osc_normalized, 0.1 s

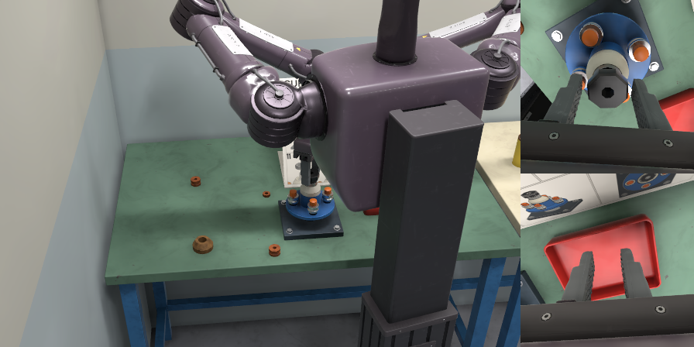R 356 -197 112, 0 0 -100, -38 -92 0, 27. L 299 61 146, 0 0 -100, 71 -70 0, 50. Base. Camera -929 546 1047, 79 -23 -56, -29 -96 -2

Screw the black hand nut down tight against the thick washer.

[0.000, 0.000, 0.000, 0.000, 0.000, 0.000, 0.51, 0.002, -0.003, 0.000, 0.000, 0.003, 0.306, 0.09, 0.000, 0.000, 0.000]
